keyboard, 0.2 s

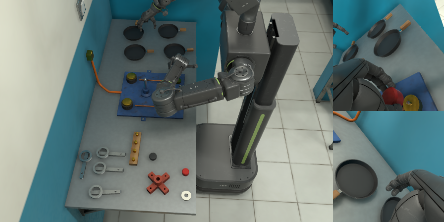R -107 1162 1443, 0 100 0, -98 0 -21, 68, tips 13 -1 105, 20 80 105, 5 80 105, -8 34 55, -18 33 50. L 56 1216 1139, 0 100 0, 21 0 -98, 24, tips 13 -21 104, 20 -57 105, 5 -59 105, -8 -36 47, -18 -35 43. Base. Camera 1279, 0 81 59, 100 0 0

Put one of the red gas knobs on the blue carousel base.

R> x1 L> d7 f8 s2 x15
